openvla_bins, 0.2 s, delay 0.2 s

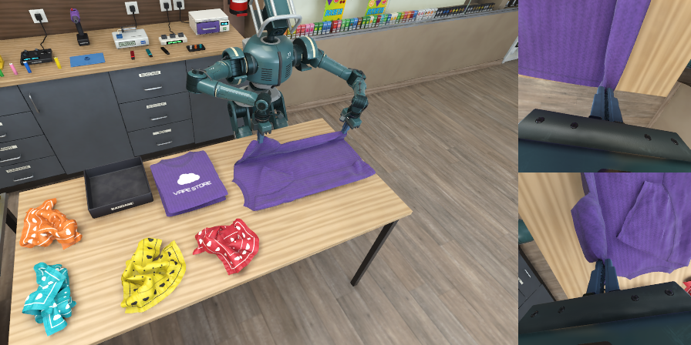R 5 -152 1467, -6 70 72, 43 67 -61, 4. L 458 -224 1683, -13 57 81, -41 -77 48, 3. Base. Camera 1102, 6 -69 -72

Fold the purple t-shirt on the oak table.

133 138 122 130 128 129 12 130 131 125 133 126 131 14 128 128 128
